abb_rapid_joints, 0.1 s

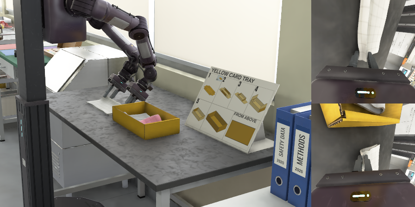R joints 69 -3 -132 45 -73 45 48, 344 -72 826, -68 1 -73, -73 1 68, 7. L joints 69 7 -128 50 -77 39 40, 346 146 825, -68 0 -73, -73 0 68, 27. Torso joints 860. Base. Camera -740 -2163 1523, 50 82 -28, 86 -51 0
T_ROB_R: MoveAbsJ [68.6,-3.4,-131.9,45.5,-73.1,45.2,48.3], vmax, fine, tool0;
T_ROB_R: g_MoveTo 6.6;
T_ROB_L: MoveAbsJ [68.9,7.1,-128.2,50.2,-76.7,38.7,40.2], vmax, fine, tool0;
T_ROB_L: g_MoveTo 27.5;
Set_torso [859.5];
Set_base [0.0,0.0,0.0];

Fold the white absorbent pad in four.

T_ROB_R: MoveAbsJ [68.5,-3.8,-132.3,45.0,-73.3,45.9,48.0], vmax, fine, tool0;
T_ROB_R: g_MoveTo 31.6;
T_ROB_L: MoveAbsJ [68.8,7.0,-128.2,50.2,-76.7,38.7,40.1], vmax, fine, tool0;
T_ROB_L: g_MoveTo 31.6;
Set_base [0.0,-0.2,0.0];
